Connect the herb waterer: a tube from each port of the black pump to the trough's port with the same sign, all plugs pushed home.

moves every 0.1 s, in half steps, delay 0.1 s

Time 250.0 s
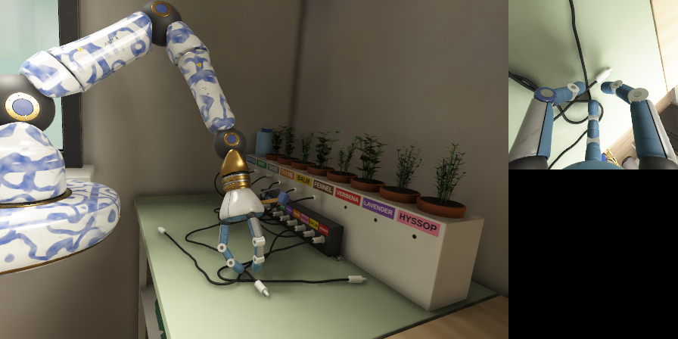C510 R506571384526589462446480418028t500478647i519511647m481511647e444452430

R514496482
R516498481500498498500
R516502481
R511510484
R506520491
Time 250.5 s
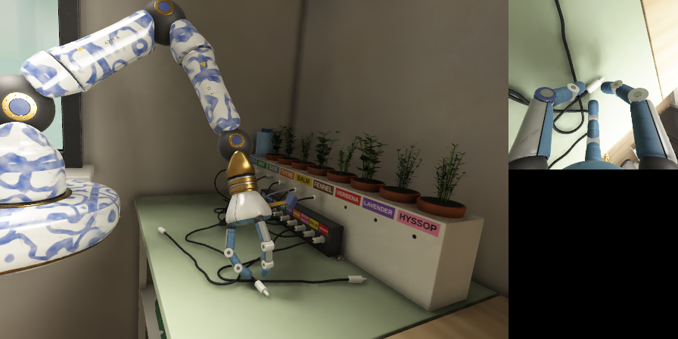C510 R510572379527589462447481417028t500478647i519511647m481511647e447452426

R501524496
R498522502
R494512511
R491504516
R491502513
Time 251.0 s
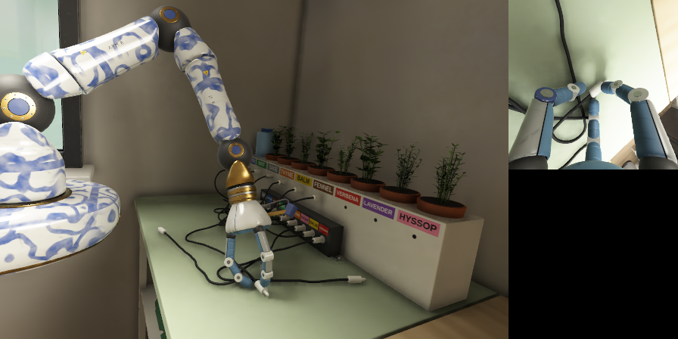C510 R509576380527588462447481417026t500479646i519511647m483511646e450456427

Rm497500501
hold
Rt500498501m496500501
hold
Rm495500501
hold
Rt500517498i512507500m501499501
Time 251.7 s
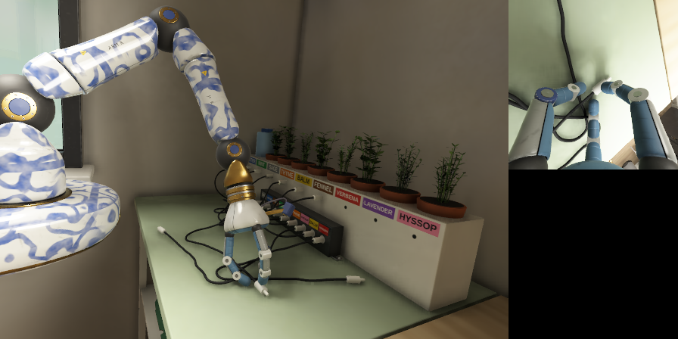C510 R508576381527588462447481417026t500479646i519511647m482511646e449455428

Rm515491498
hold
Rm511492497
hold
Rm509495497
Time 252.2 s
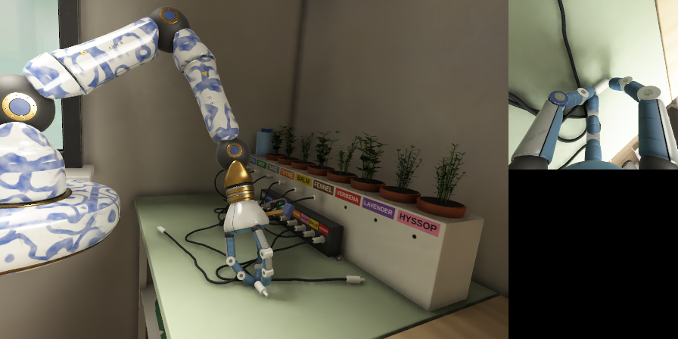C510 R508576381527588462447481417020t500493646i530518647m490506647e449456428

hold
Rm509494496
Rm510494496
Rm512493495
Rm512493495
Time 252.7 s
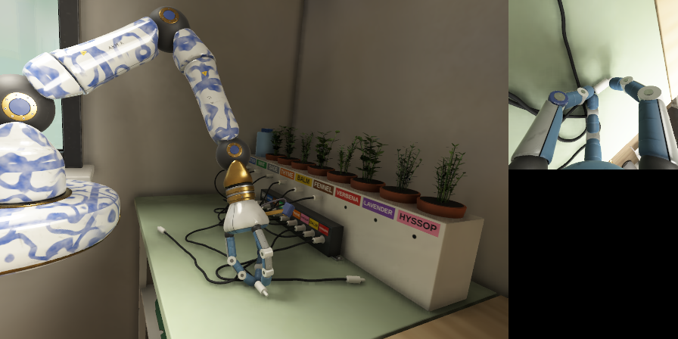C510 R508576381527588462447481417019t500492646i531518647m491504648e449456428

Rm513492495
hold
hold
hold
hold
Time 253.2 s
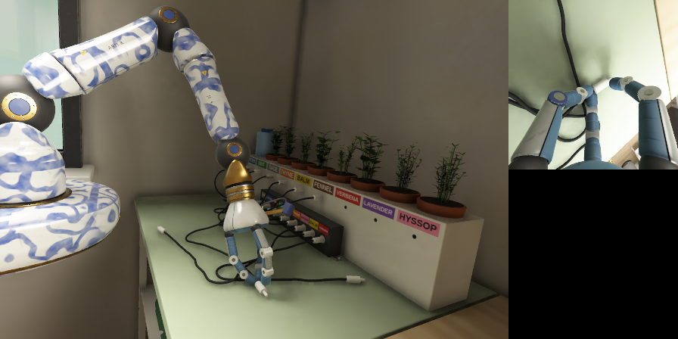C510 R508576381527588462447481417019t500491647i531518647m493502649e449455428

R502484500502496502500
R508462502503490505500
R522436502509478514500
R538418504514466521500
R553418503513448517500
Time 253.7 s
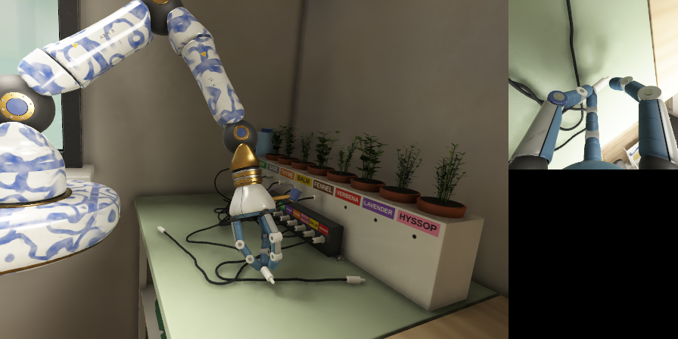C510 R511566382524592469459481411019t500490647i531518647m493501649e447448420

R558432506508434510500
R556448507504428503500
R554462507501426496500
R551472508502426492500
R549478508502428492500
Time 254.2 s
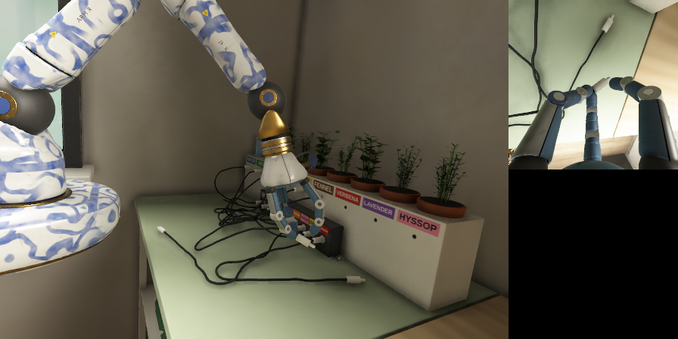C510 R526552384531595490521483404019t500490647i531518647m493501649e446439396

R551482508502432488500e512510409
R557486512505434485500e516520403
R568490516508436479500
R575494521512442472500
R575500523513460468500
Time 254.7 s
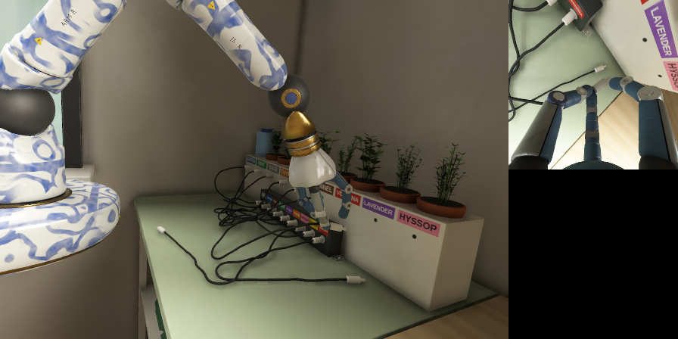C510 R540549388540591513569480430019t500490647i531518647m493501649e450443373

R569504524514476470500
R551508521510488480500
R532508513506496489500
R514506509
hold
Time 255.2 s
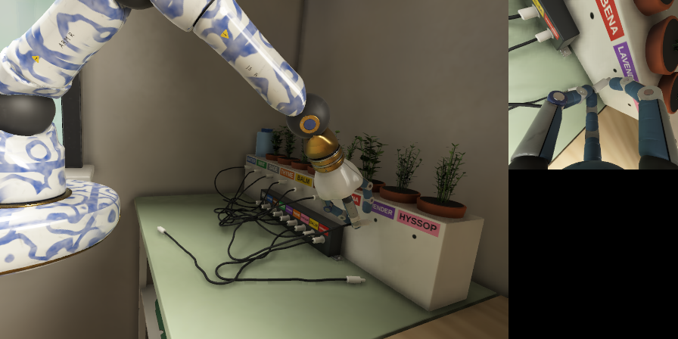C510 R556550394552580530578470445019t500490647i531518647m493501649e456455359

hold
R498500502500500498500
hold
hold
hold
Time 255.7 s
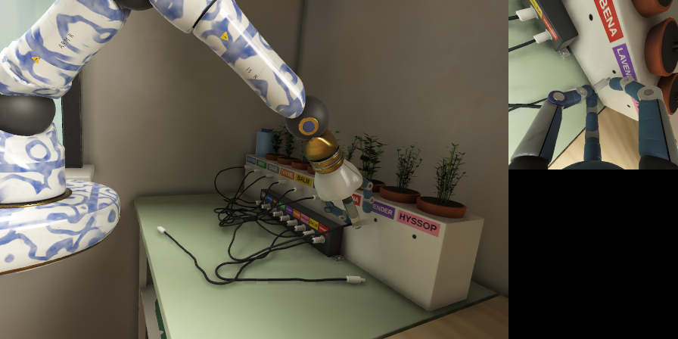C510 R557550395553579531578469445019t500490647i531518647m493501649e457455359

R506500501500496500500
R509500504500490500500
R509498504500490500500
R507496504500492500500
hold
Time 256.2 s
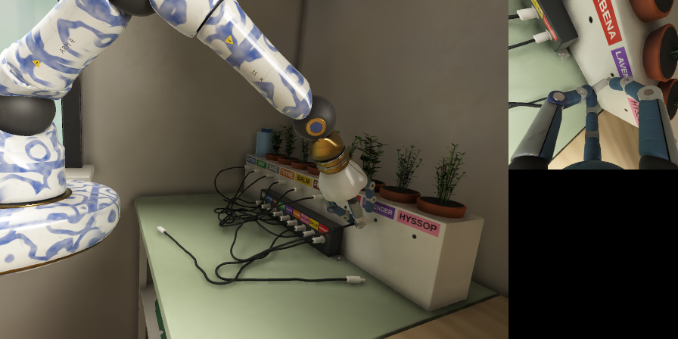C510 R558550395551579534581469450019t500490647i531518647m493501649e458457357

hold
hold
R507500507
R512500513
R512498511
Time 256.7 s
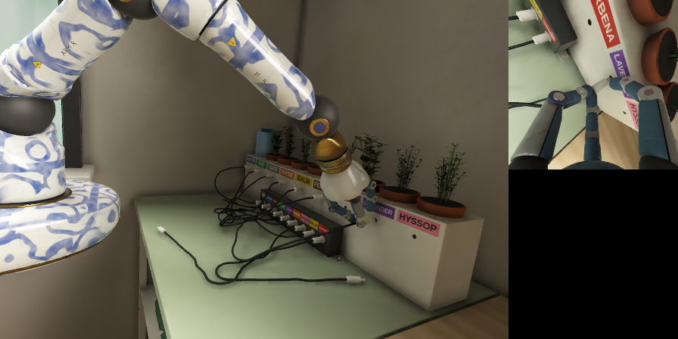C510 R559550397551579535581469451019t500490647i531518647m493501649e459459358

R507496504500500498500
R504498501508502489500m513494494
R502502498515506478500m513493494
R501502496518508473500m514493494
R500502498518508471500m514493494
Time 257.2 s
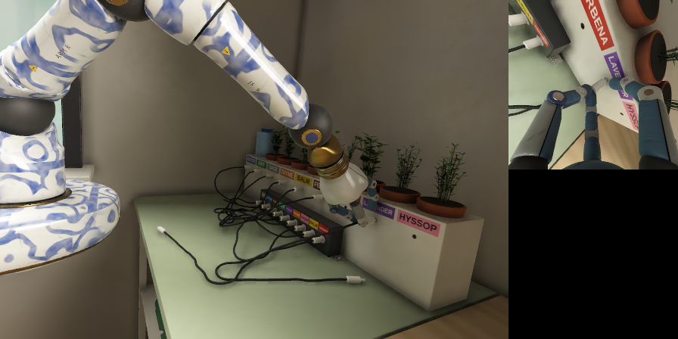C510 R560550397557573538578466447020t500489648i531518647m493500649e458461353

R500504498517506469500m514493494
R503502496516506471500m514493493
R504500499512504482500m515493493
R504498501m515493493
Rm515492493
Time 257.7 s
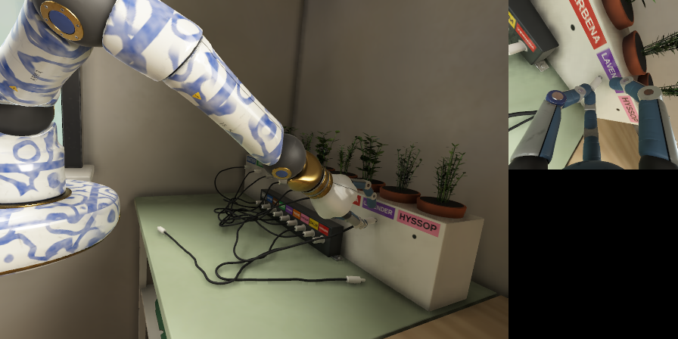C510 R560550397573553543566458438021t500487648i531518647m493498650e454473336

hold
hold
R505500503500502498500
Ri494496500
Ri485491501
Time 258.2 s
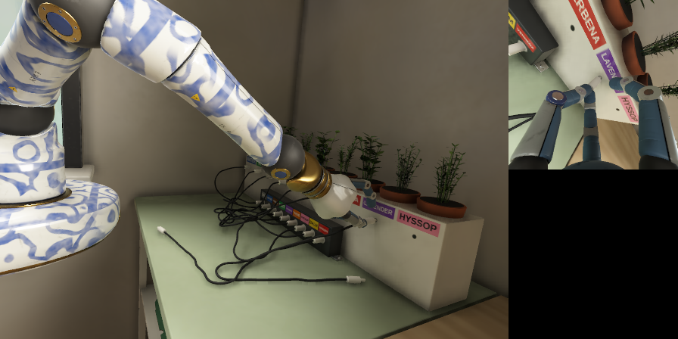C510 R560550397574552543566458438020t500488648i531518647m494497651e454474335

Ri485491500
Ri488493499
Ri494496499
hold
hold
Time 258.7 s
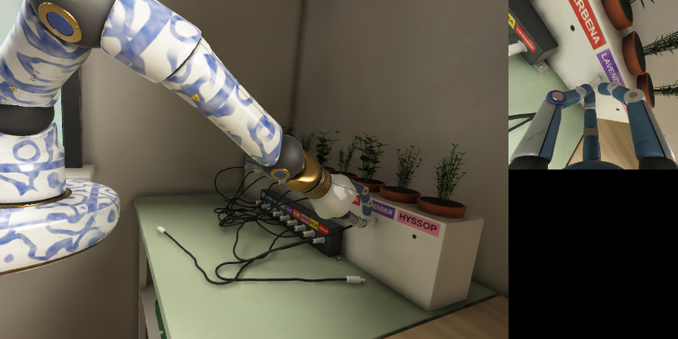C510 R560550397574552543566458438008t500488648i514509647m494497651e454474335

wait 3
R504496501
R507494497
R508494500
R509496504
R517498508
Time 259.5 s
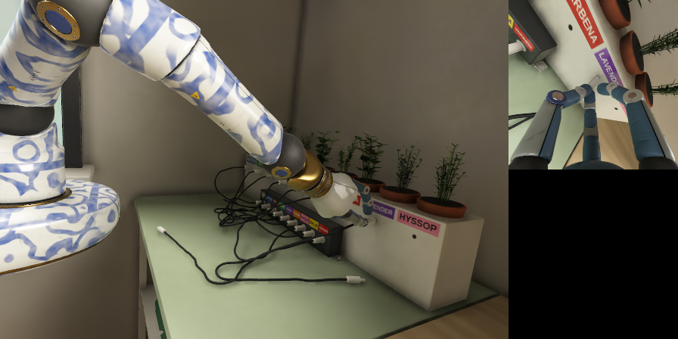C510 R560549396574552543566458438007t500488648i514508647m494497651e453473335

R524500511
R528500512
R531498517
R529498518
Rt500516493
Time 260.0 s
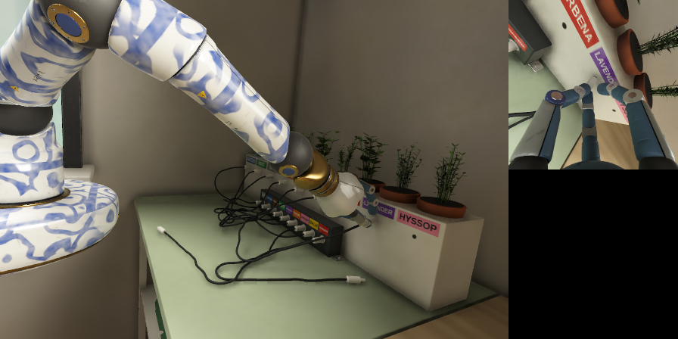C510 R563549396573553543566458438011t500486648i514508647m491493651e455473337

R520504512t500524488
Rt500531482
Rt500536477
Rt500536474
Rt500524482
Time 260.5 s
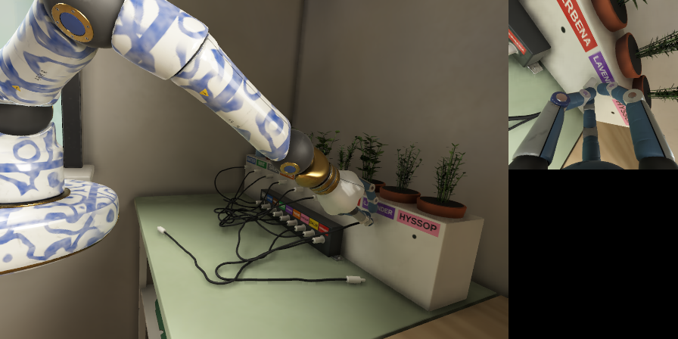C510 R565548397574552542566457438006t500509637i514508647m493497651e456473338

R500502508t500489508
R487500503t500478517
R480504500t500478515
R474504497t500485508
R476504497t500488506
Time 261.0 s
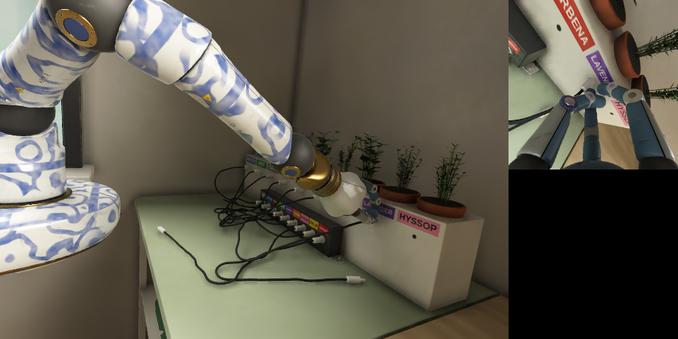C510 R564549397575551542565457437006t500512634i514508647m497496650e456474338

R486504499t500490505
Rt500493504
R496500501
R496500501
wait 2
Rt500482514i494497500m495509496
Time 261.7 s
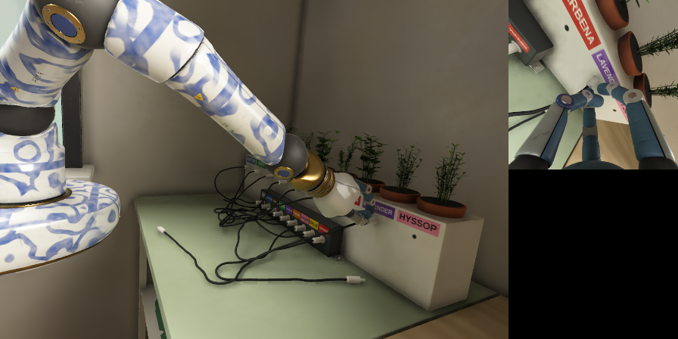C510 R562549397575551542565457437005t500508633i514508647m496493650e454474336

R496500499t500477514i499500500m488515494
R493498494t500473511i505503500m481520492
R493496486t500475508m487516496
R483494474499502504500t500490502i505503500m495507502
R475494462496506509500t500496499m501501504
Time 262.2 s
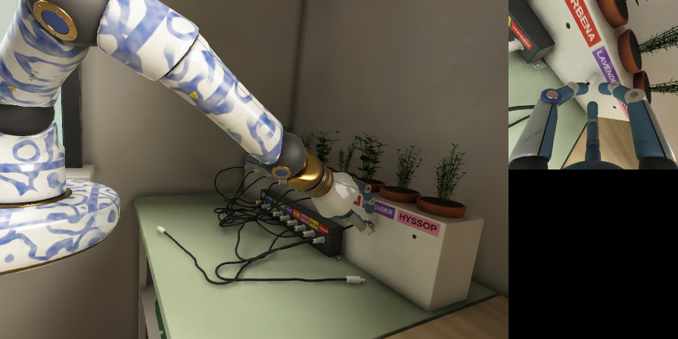C510 R560549395574552542565458437026t500481647i516509647m479511642e453473334

R473502450492512519500t500499498
R478518447490518529500t500500499m503498501
R482538456489524536500
R485554472488526538500t500500501
R489562494491524535500
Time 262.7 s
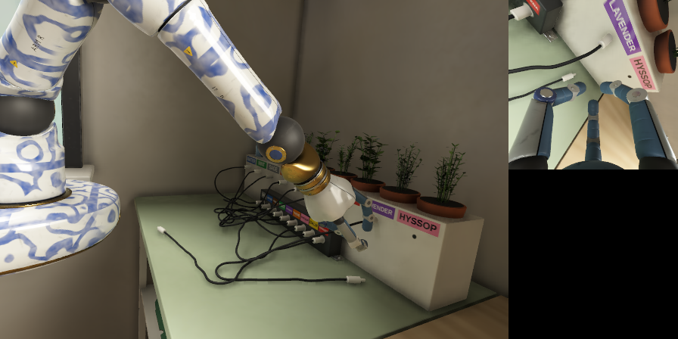C510 R553554381565571527564468430026t500479646i518510647m482511646e451459345

R490566510492520531500
R491560525495516524500
R493550535496512518500
R494534529
R496520522497502505500
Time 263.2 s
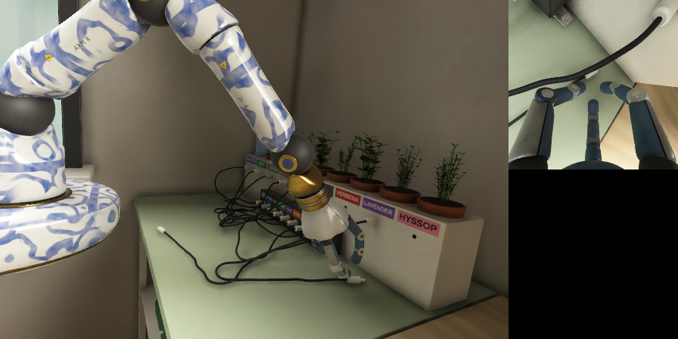C510 R551570385551585514559478422026t500479647i518510647m482510646e462457369

R496510509
hold
R500500500
hold
hold
R504506503
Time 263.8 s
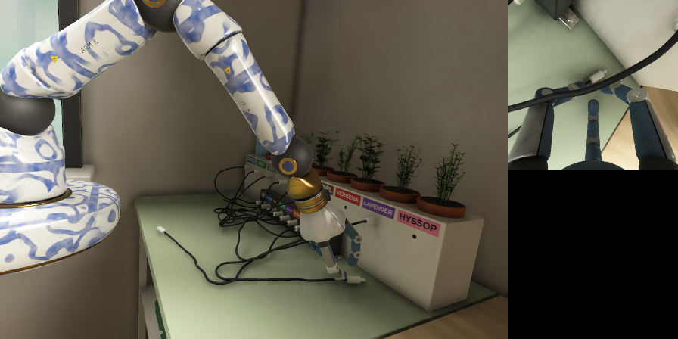C510 R550572387550586513558478422026t500479647i518510647m482510646e463458373

R505514507
R508522512
R512526513
R509524508
R505514503
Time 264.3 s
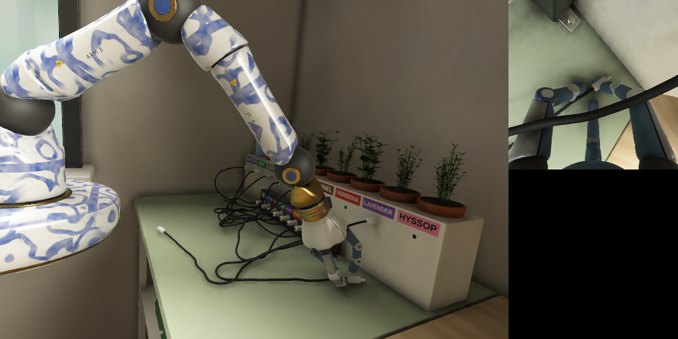C510 R552577390550586513559478422026t500479647i518510647m482510646e466462375

R502506500
hold
hold
Rt500521497i513508500m515490497
Rt500522497
hold
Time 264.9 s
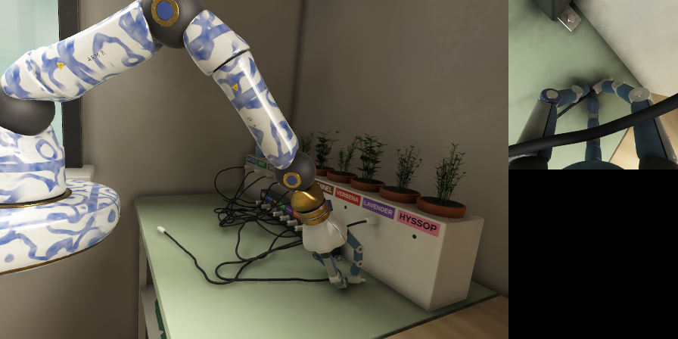C510 R553578390550586513559478422017t500490646i524514647m489506645e467464375

hold
hold
hold
hold
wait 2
R502494490500498500500
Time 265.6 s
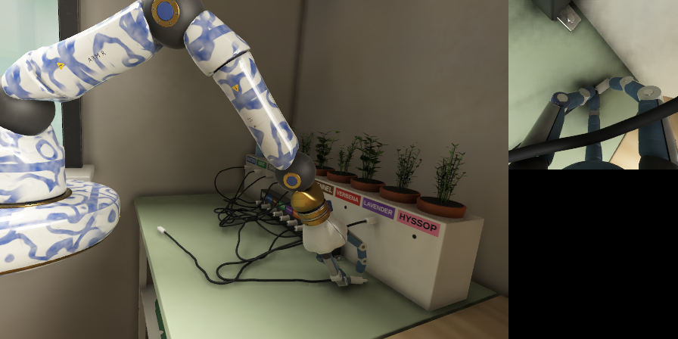C510 R553578390550586513559478422019t500495647i531518647m492507647e467464375

R505488476500494498500
R510476459501490496500
R515464448501488494500
R516454442502486492500
R518450442500484492500
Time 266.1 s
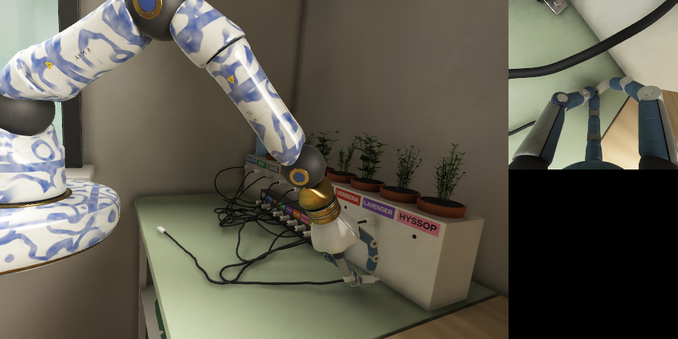C510 R555572380551584517564476427019t500495647i531518647m492507647e464463366

R521442449499484494500
R521438459501484494500
R520432471502482492500
R520432484502482492500
R524448503502484492500
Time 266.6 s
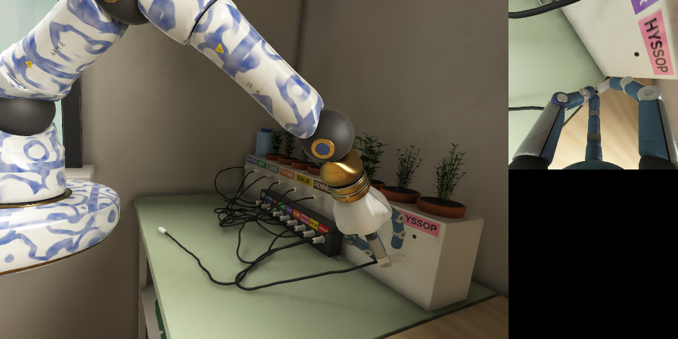C510 R561555370553581526573472438019t500495647i531518647m492507647e458462352

R527468518501486494500
R522484521501492496500
R515494517500496498500
R507498507500498498500
hold
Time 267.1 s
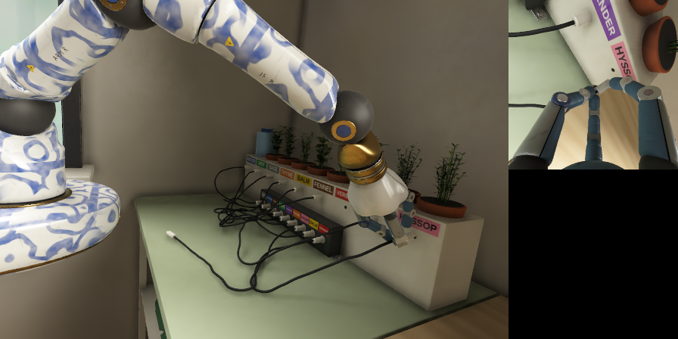C510 R566549374553579531577469444019t500495647i531518647m492507647e459463352

hold
hold
hold
R501504504500496500500
R502510509500492502500
R504510509500492502500
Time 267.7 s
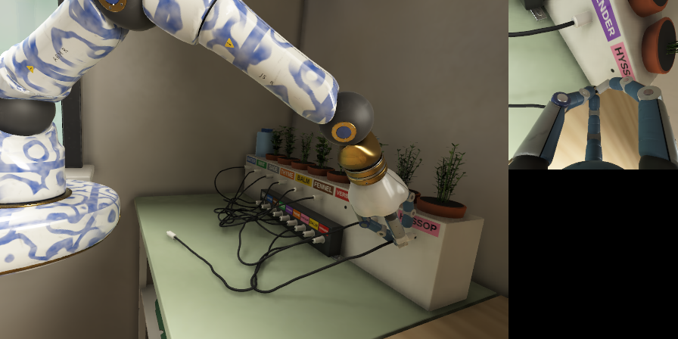C510 R567549374554578532578469445019t500495647i531518647m492507647e459464352

R502508509500492500500
hold
R500502502
hold
hold
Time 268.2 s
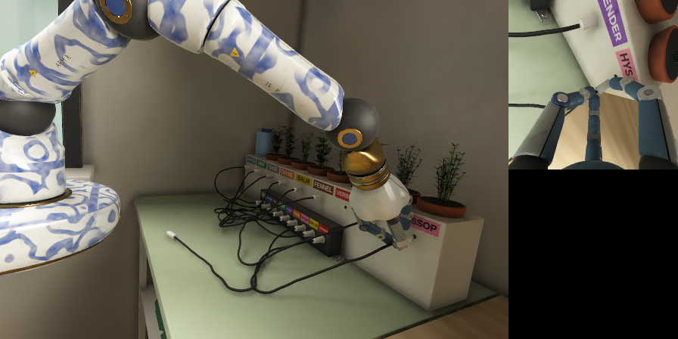C510 R567551376551579535581469450019t500495647i531518647m492507647e461467351

hold
R507500506
R513500509
R514496509
R511490506
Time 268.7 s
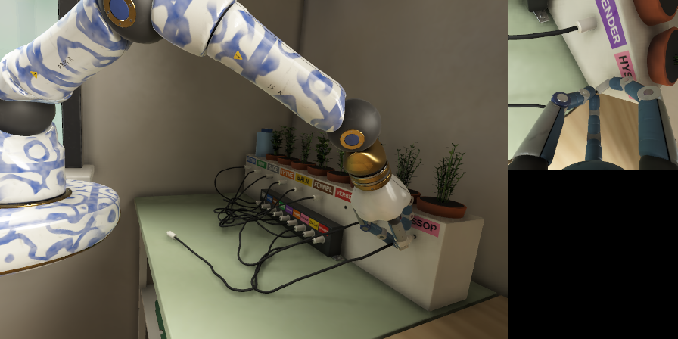C510 R569551377551579535581470449019t500495647i531518647m492507647e462468353

R505492503506502489500
R504498503513506478500
R502502500516506473500
R500504500516506471500
R502504498516506471500
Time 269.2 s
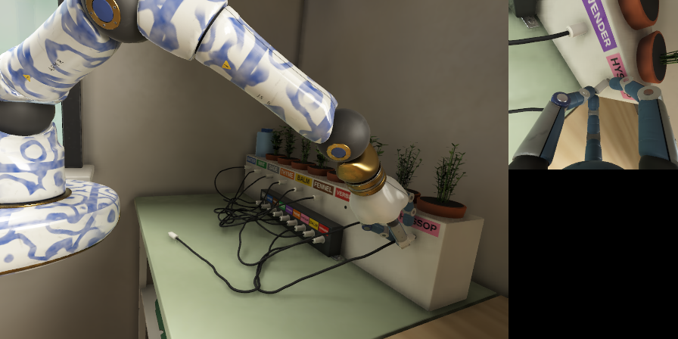C510 R569551377561569539575464445019t500494647i531518647m491506647e459470345

R502502498516506473500
R502500500510504482500
R504498501
hold
hold
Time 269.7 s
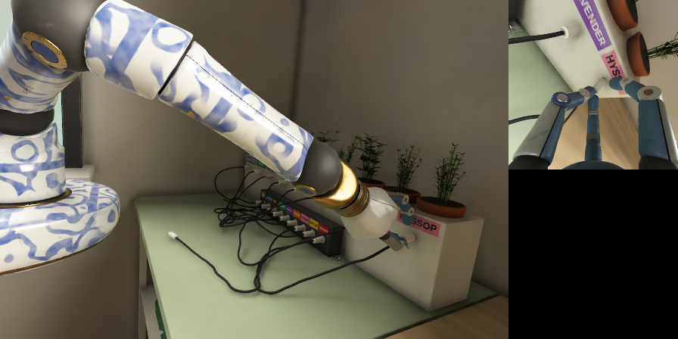C510 R569551377574553542566458438018t500495647i531518647m491505646e453481331

R504498503500500498500
hold
hold
Ri492495500
Ri485491500
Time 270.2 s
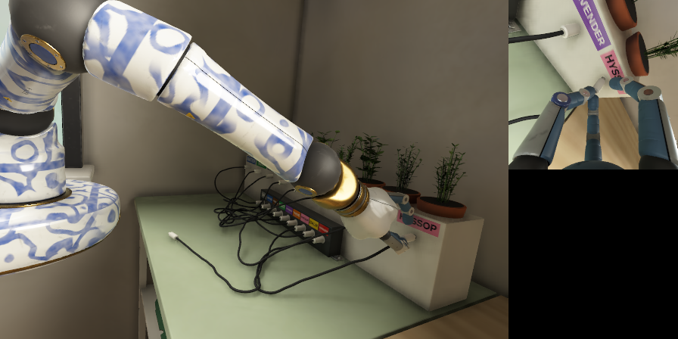C510 R569551377574553542566457438018t500495647i531518647m491505646e453481330

Ri485491500
Ri489493499
hold
hold
hold
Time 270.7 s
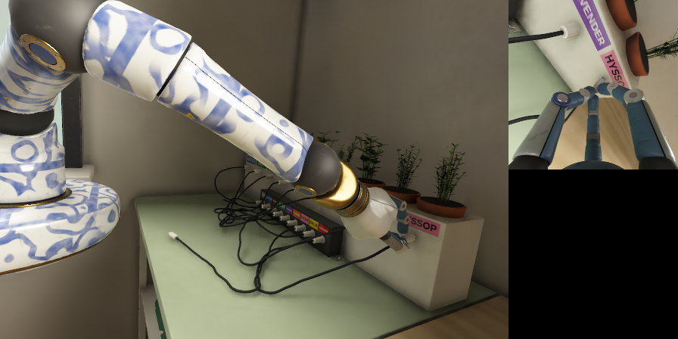C510 R569551377574553542566457438005t500495647i514508646m491505646e453481330

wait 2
R505496505
R509492506
R514494509
R520498512
R528498514
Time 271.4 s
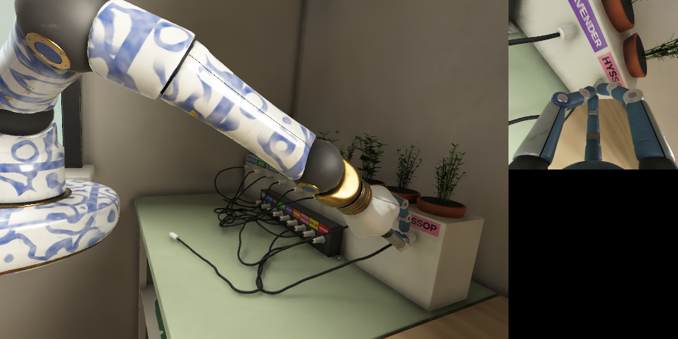C510 R571550378574553542566457438005t500495647i514508646m491505646e453481331

R532498515t500508496
R527500516t500510496m510496497
R520498510
hold
hold
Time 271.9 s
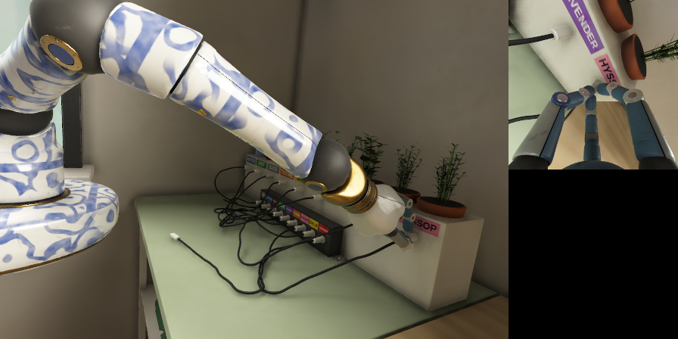C510 R573550378574553542566458438006t500493648i514508646m490501647e456481334

R512500511
R505502507
R495500503
R490500498
R492500498t500510496
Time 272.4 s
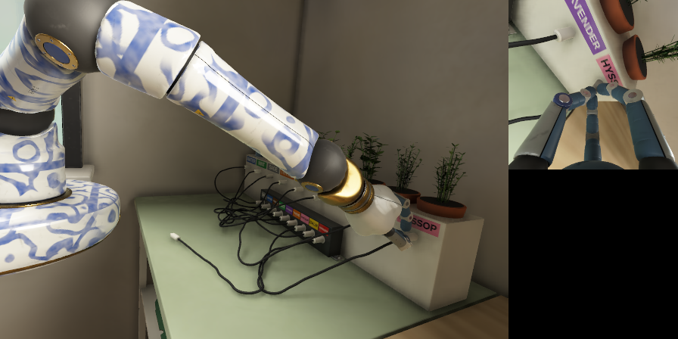C510 R571550379574553542566457438004t500496647i514508646m491504647e454481333

Rm511495495
R496498499
Rt500508495
hold
hold
R498498500t500489499i497499500m499502499
